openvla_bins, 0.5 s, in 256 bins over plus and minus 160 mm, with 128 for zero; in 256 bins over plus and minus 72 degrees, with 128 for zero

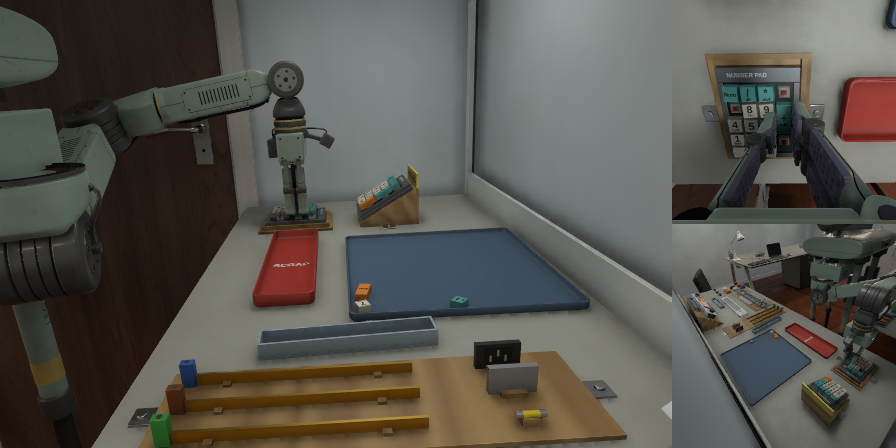R -80 -42 974, 6 96 29, 0 29 -96, 16. Base. Camera 288, -6 -96 -29

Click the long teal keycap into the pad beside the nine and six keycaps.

128 129 128 128 127 128 66 128 128 128
